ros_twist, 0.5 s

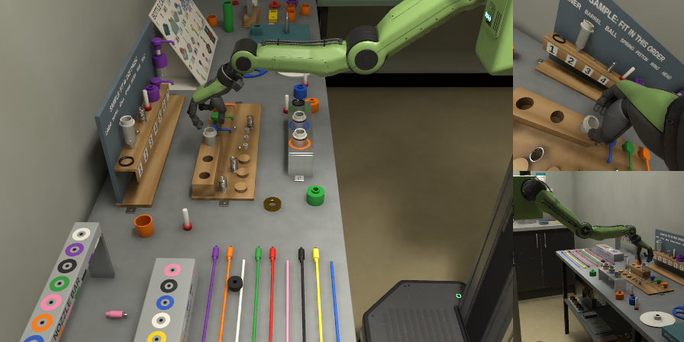R 712 -212 114, 0 0 -100, 99 -13 0, 36, tips 15 21 124, 24 72 125, 7 73 125, -10 40 66. Base. Camera 510 925 857, 6 -78 -62, -100 -5 -3

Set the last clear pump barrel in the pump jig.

twist: {linear: {x: -0.001, y: 0.000, z: -0.024}, angular: {x: 0.00, y: 0.00, z: 0.00}}
gripper: {position: 0.036}
thumb: {thumb_x: 0.000, thumb_y: 0.000, thumb_z: 0.000}
index: {index_x: 0.000, index_y: 0.000, index_z: 0.000}
middle: {middle_x: 0.000, middle_y: 0.000, middle_z: 0.000}
ring: {ring_x: 0.000, ring_y: 0.000, ring_z: 0.000}
cmd_vel: {linear: {x: 0.000, y: 0.000}, angular: {z: 0.000}}
